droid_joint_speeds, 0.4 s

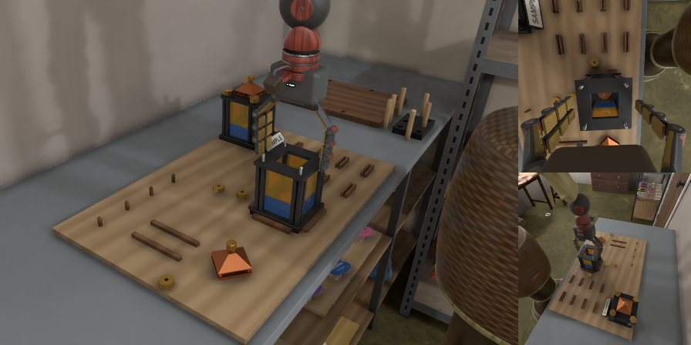R joints -31 11 39 102 0 28 112, 435 243 137, -1 -1 -100, -99 -16 1, 119. Torso joints 321. Camera -21 871 546, 56 -66 -50, -74 -67 5

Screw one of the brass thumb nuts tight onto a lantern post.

[0.01, -0.09, -0.07, 0.02, 0.01, 0.14, -0.18, 0.10, 0.000]
